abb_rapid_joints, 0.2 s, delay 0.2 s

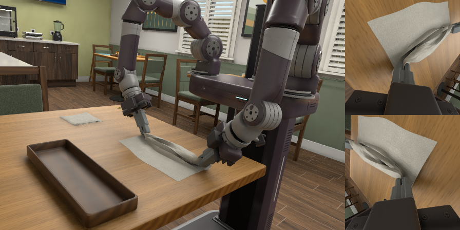R joints 19 43 25 108 66 42 -113, 364 -149 28, -1 64 -76, 49 -66 -57, 3. L joints 15 27 53 91 64 43 -104, 363 127 28, -1 -64 -77, -49 -67 56, 4. Torso joints 650. Base. Camera 898 559 332, -66 -71 -26, -75 65 10
T_ROB_R: MoveAbsJ [18.8,42.9,25.0,108.1,66.3,41.6,-113.1], vmax, fine, tool0;
T_ROB_R: g_MoveTo 2.9;
T_ROB_L: MoveAbsJ [14.8,26.5,52.7,90.7,63.7,43.4,-104.5], vmax, fine, tool0;
T_ROB_L: g_MoveTo 3.6;
Set_torso [650.2];
Set_base [0.0,0.0,0.0];

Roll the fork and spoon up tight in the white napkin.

T_ROB_R: MoveAbsJ [18.0,45.5,19.7,111.0,67.3,41.6,-73.4], vmax, fine, tool0;
T_ROB_R: g_MoveTo 1.9;
T_ROB_L: MoveAbsJ [14.3,30.7,45.3,95.9,66.4,42.9,-67.6], vmax, fine, tool0;
T_ROB_L: g_MoveTo 1.7;
